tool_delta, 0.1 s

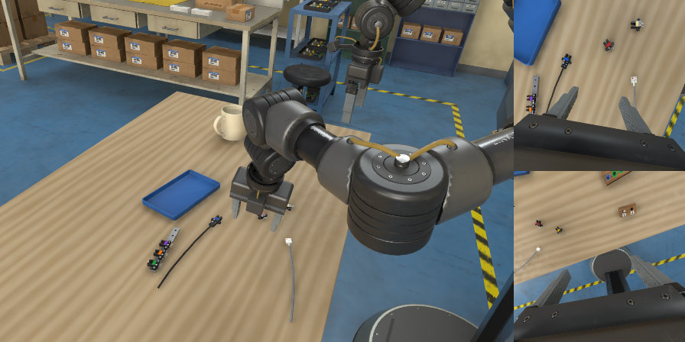R 266 375 896, 0 100 0, 46 0 89, 110. L 38 530 645, -5 96 28, 96 13 -26, 74. Camera 616, 4 54 84, 100 -8 0

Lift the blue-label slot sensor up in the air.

R500500500500500500500 L521461523491487513483
